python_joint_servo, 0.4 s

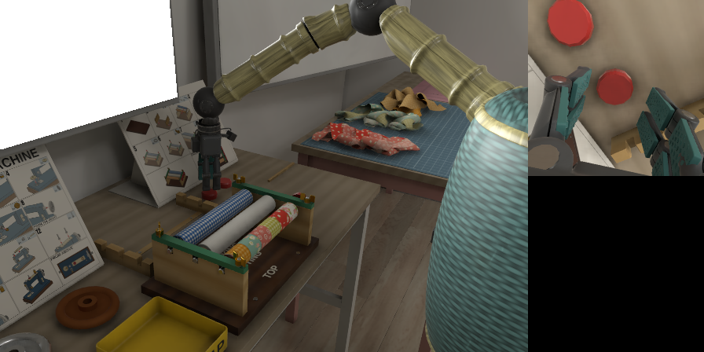R joints 121 12 30 79 -39 -54 161, 878 -109 796, 0 0 -100, -78 62 0, 64. Torso joints 502. Base. Camera 19 851 1394, 52 -75 -41, -81 -58 4
arm.servo_j([2.114, 0.203, 0.515, 1.387, -0.684, -0.941, 2.812])
arm.gripper.move(0.064)
torso.move(0.502)
base.move(0.000, 0.000, 0.000)

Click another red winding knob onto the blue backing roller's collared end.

arm.servo_j([2.086, 0.195, 0.501, 1.384, -0.685, -0.909, 2.803])
